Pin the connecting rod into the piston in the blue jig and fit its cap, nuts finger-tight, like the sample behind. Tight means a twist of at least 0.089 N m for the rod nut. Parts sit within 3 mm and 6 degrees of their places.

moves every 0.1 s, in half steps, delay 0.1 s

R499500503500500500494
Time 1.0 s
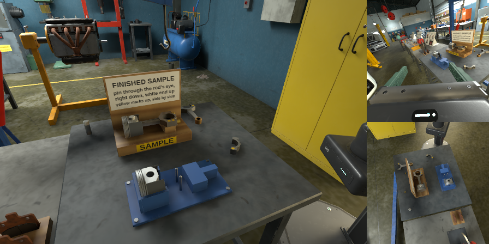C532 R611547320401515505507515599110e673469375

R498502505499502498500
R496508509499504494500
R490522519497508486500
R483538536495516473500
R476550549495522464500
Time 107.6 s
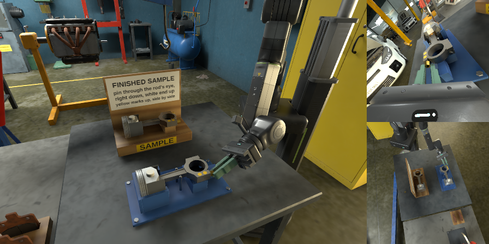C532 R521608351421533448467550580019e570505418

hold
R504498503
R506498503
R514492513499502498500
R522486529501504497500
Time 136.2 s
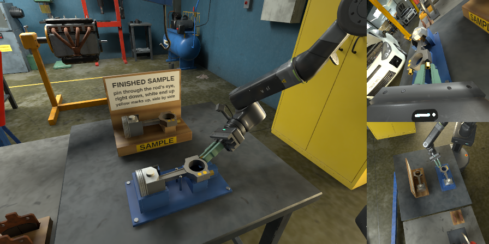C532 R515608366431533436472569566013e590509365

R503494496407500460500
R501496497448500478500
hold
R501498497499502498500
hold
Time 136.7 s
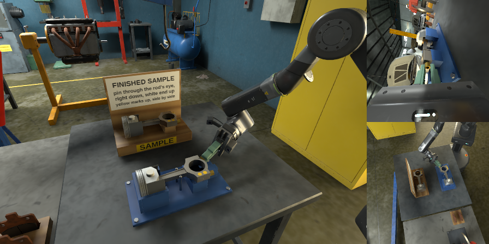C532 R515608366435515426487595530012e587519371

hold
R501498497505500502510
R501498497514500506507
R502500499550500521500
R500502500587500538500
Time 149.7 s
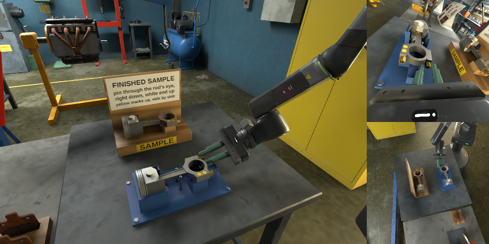C532 R514608368409539487467449580019e596497355

R502500499488498495500
R503500496454498481500
R503498494433500472500
R503498492422500466500
R502498495413500464500
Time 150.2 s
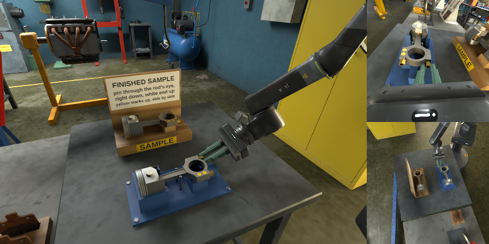C532 R514609367417545467461494592014e595498356

R502496495407500460495
R502496495401502457500
R503494494395502455500
R503494494393502454500
R503494496407500460500
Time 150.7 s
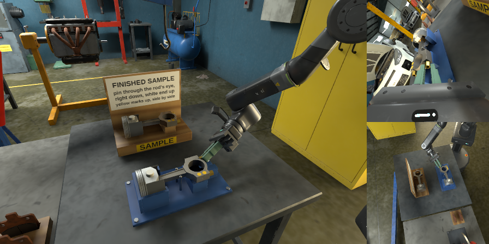C532 R515608366433526430479583551014e588513368

R502494499448500478500
hold
R501498497
hold
R501498497501500502510
R501498497504500503506
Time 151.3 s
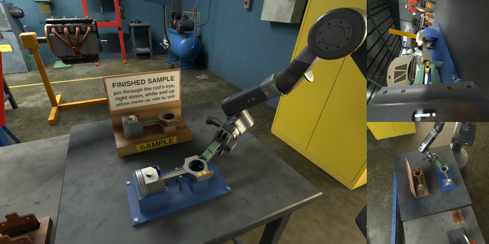C532 R515608366435515426487594530014e586518371

R501498497520500508500
R502500499559502526500
R500502500593502540500
R501502502606500544500
R499502503606500544500
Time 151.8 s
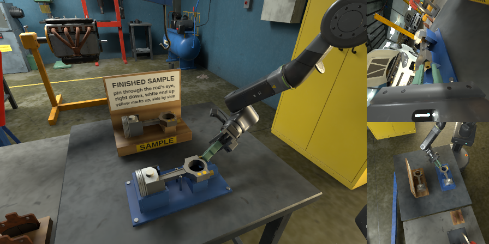C532 R515608366429535439470563572020e591505362

R499500503598500541500
R499498503592500538500
R500498504584500535500
R501498502577498532500
R501498502571500528490
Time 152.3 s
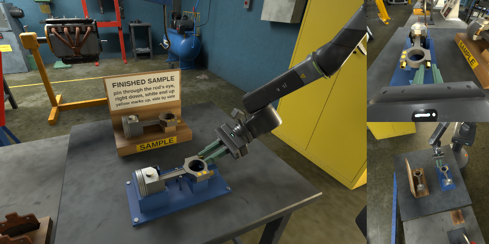C532 R514608368413544477463473589020e596497355

R503498501545500517500
R502498499511500503500
R503498496472498490500
R502500495443498478500
R502498495429500472500
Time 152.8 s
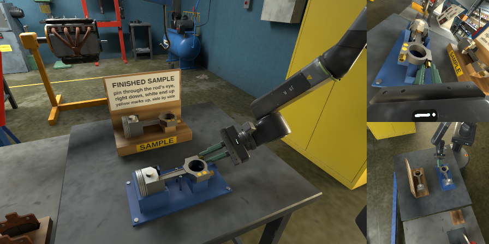C532 R514608368411542481464462585014e596497355

R503498494419502466495
R503498494413500462500
R502496495404500460500
R502496495396502457500
R503494494393502454500
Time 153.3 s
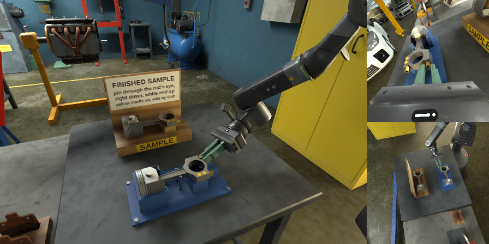C532 R515608366427540444466549580014e590507363

R504494495395502454510
R503494496424500467506
R502496499471500488500
R500500500526502511500
R500502500576502533500
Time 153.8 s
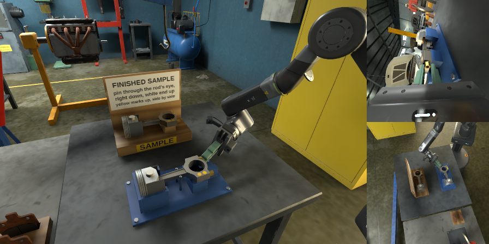C532 R515608366435518426485593535020e587516370

R499500498602500544500
R500500500607500546500
R500502504604500543500
R500500504596500540500
R499498503589500537500
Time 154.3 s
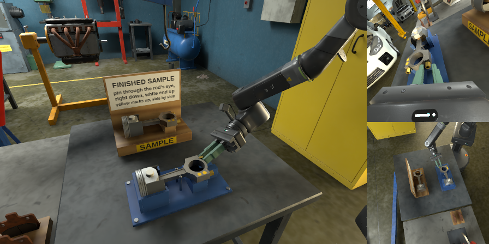C532 R514609367421545458461517591020e594499357

R499498503580500533500
R501496502575500531500
R503498501563500526489
hold
R502498499495500498500
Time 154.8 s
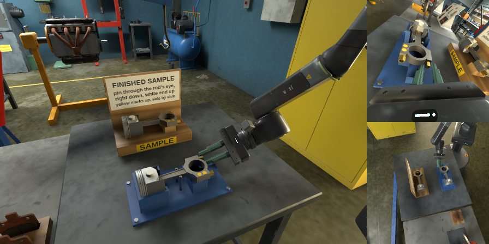C532 R514609368409540488467448579020e596497355

R501498497460500485500
R502498495437500474500
R502498495425500469500
R503498494416500465500
R503496494408500462500
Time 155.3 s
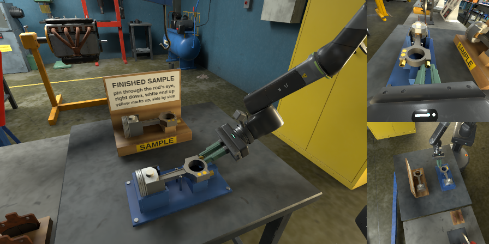C532 R514609367418546466461499592012e594499357

R503496494400502460500
R502494495395502455500
R502494495393500454500
R503494496402500459510
R503494496442502476507
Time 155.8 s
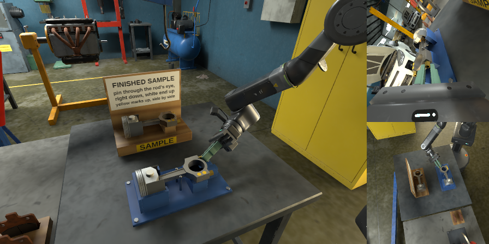C532 R515608366434523429480586546012e587517370

R501498497494502497500
R501500497547502521500
R500502500587502538500
R501500502606500544500
R499502503606500544500
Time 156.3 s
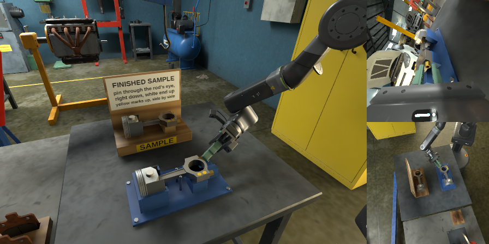C532 R515608366429534438471566569019e591506363

R499500503601500542500
R499500503595500539500
R500498504586500534500
R502498504577500532500
R501496502573500532490
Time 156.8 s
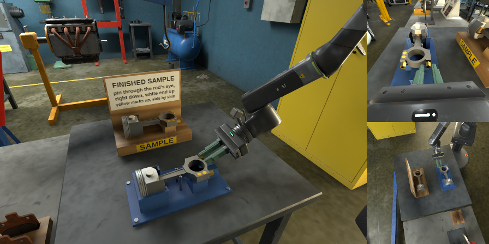C532 R514608368414544476462476589019e596497355

R501498502550500521500
R502498499517500507500
R503498496480498492500
R503500494449498479500
R502498495431500471495
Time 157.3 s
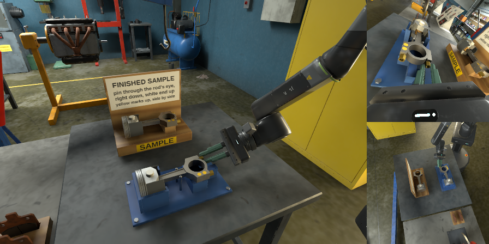C532 R514609368411542482464459584014e596497355

R502498495422500466500
R502498495413500464500
R503496494404502460500
R503496494398502456500
R502496495395502455500
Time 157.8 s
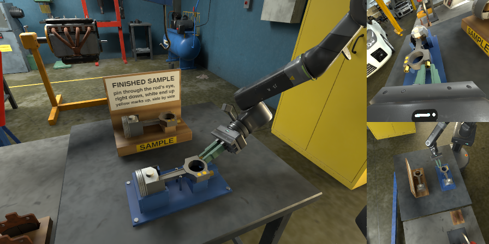C532 R515608366426541446465546582012e591506362

R502494495393500454500
R503494496413500462500
R502496499457500482500
R502498499490502494500
hold
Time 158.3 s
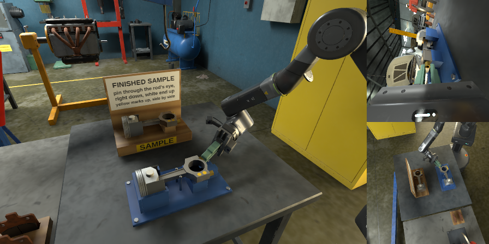C532 R515608366435515425487595530012e586519371

hold
R502498499505500502510
R502498499515500508507
R502500499550500521500
R500502500587500538500
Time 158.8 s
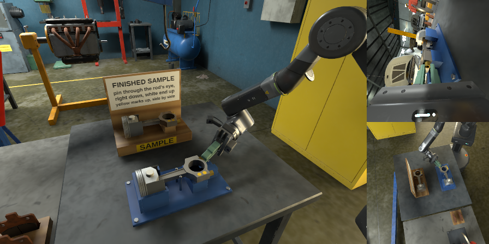C532 R515608366434519427483590539014e588515369

R500502500605500545500
R498500501606502544500
R499500503601500542500
R501500502595500539500
R500498504586500534500
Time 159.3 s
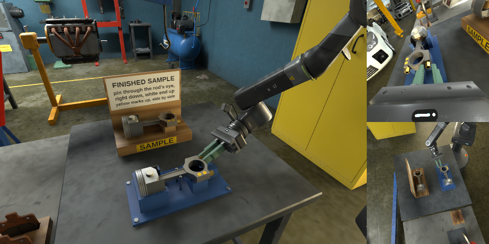C532 R514609367420545461461510592019e595498356

R501498502577500532500
R501498502572500530490
R501498502551500521500
R502496499518498509500
R503498496480498492500
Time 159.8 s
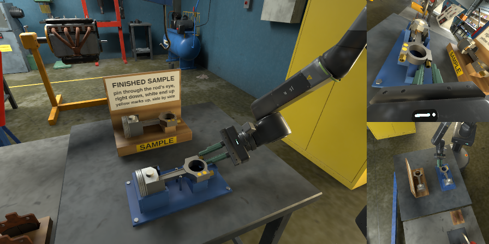C532 R514608368409539488467447578019e596497355

R502500495448500478500
R502500495431500471500
R502500495420500467500
R502498495413500464495
R503498494407502460500
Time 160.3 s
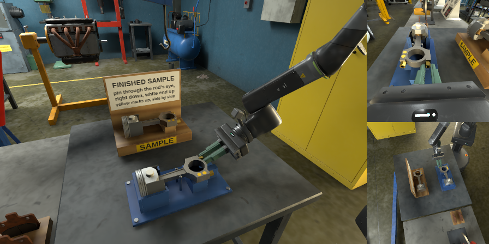C532 R514609367419545462461507592014e594500357

R503496494398502456500
R502496495395502454500
R502494495393502454500
R503494496416500465510
R502496499462500484506
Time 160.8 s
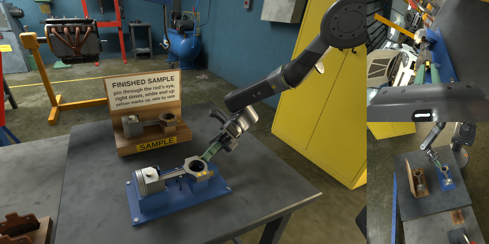C532 R515608366434520428483590540014e587517370

R502500499514502506500
R500502500567502528500
R499500498598500541500
R500500500607500546500
R500502504605500545500
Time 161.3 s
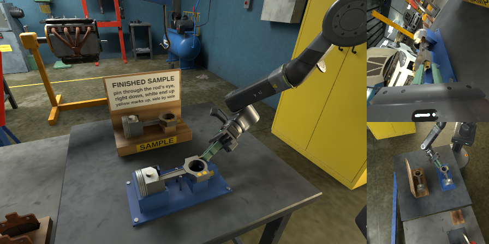C532 R515608366428536441469559574020e591505362

R500500504597500539500
R499498503591500536500
R501498502583500533500
R501498502576500533500
R501496502567500528489
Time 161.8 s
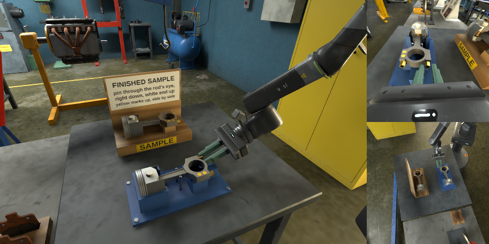C532 R514608367413544478463470588020e596497355

R501496502538500516500
R502498499503500501500
R503500496466498486500
R503500494440498475500
R502500495427500468500
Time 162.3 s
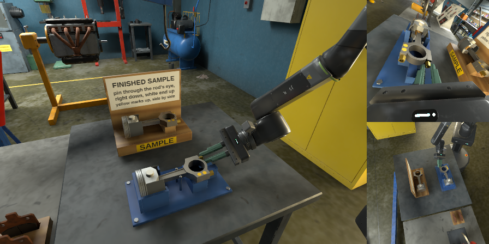C532 R514608368412543480464465586013e596497355

R502498495418502464500
R502498495410502461500
R502496495403502461500
R503496494396502457500
R503494494393502454500
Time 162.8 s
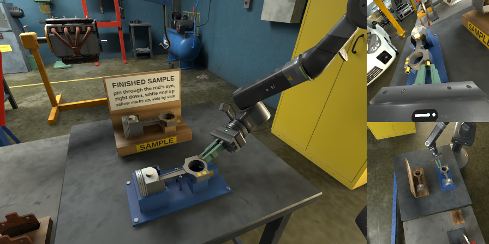C532 R515608366427539443467553578012e590507364

R502494495395502455510
R501494497433500472507
R502498499483500493500
R501500497538502516500
R500502500582502536500
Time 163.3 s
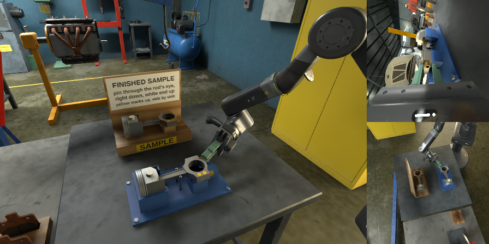C532 R515608366434518427485592537022e587515369

R500500500604500543500
R499502503608500543500
R499500503603500541500
R499500503596500540500
R500498504587500538500
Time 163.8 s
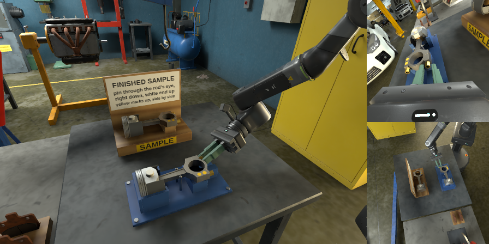C532 R514609367420545460462514591019e594499356

R502498504578500534500
R501496502574500529500
R501496502557500522490
R502498499
R503500496488498495500
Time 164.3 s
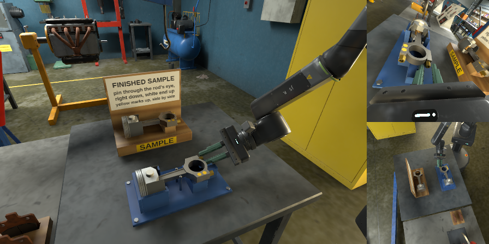C532 R514608368409539488467448579019e596497355

R502500495454498481500
R502498495433500472500
R502498495422500466500
R503498494413500464495
R503496494407500460500
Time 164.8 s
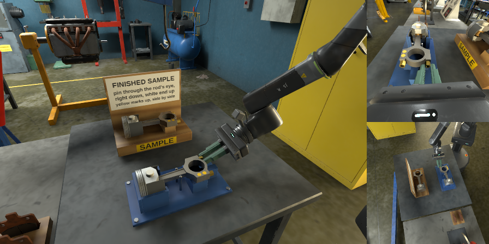C532 R514609367419546464461503592014e594499357

R502496495401502457500
R502494495395502455500
R503494494394502456500
R503494496405502461500
R502494499448502478500
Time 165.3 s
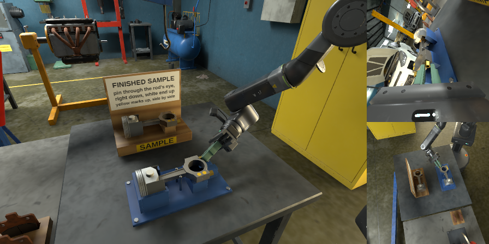C532 R515608366434522428482588544014e587517370

R502496499485500492500
R503498496
hold
R501498497503500501510
R501498497505500502506
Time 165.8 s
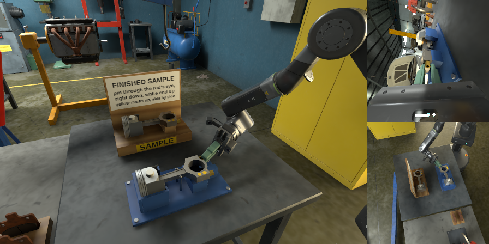C532 R515608366435515426488595530014e586518371

R501500497521500509500
R500502500559500526500
R501502502593500540500
R501500502605500545500
R499500503605500545500
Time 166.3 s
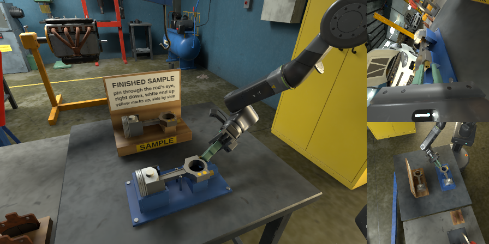C532 R515608366429535439470563572020e591506362

R500500504598500541500
R500498504592500538500
R500498504586500534500
R501498502577500532500
R503496501570500531490
